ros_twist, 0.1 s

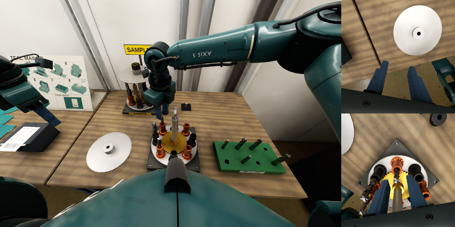R 417 49 167, 0 1 -100, 84 -55 -1, 30. L 319 371 230, 0 -1 -100, -50 -87 0, 36. Base. Camera 110 4 487, 69 3 -72, 4 -100 0

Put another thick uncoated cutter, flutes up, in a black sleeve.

right_twist: {linear: {x: 0.036, y: -0.166, z: 0.091}, angular: {x: -0.01, y: -0.02, z: -0.10}}
right_gripper: {position: 0.030}
left_twist: {linear: {x: 0.000, y: 0.000, z: 0.000}, angular: {x: 0.00, y: 0.00, z: 0.00}}
left_gripper: {position: 0.036}
cmd_vel: {linear: {x: 0.000, y: 0.000}, angular: {z: 0.00}}
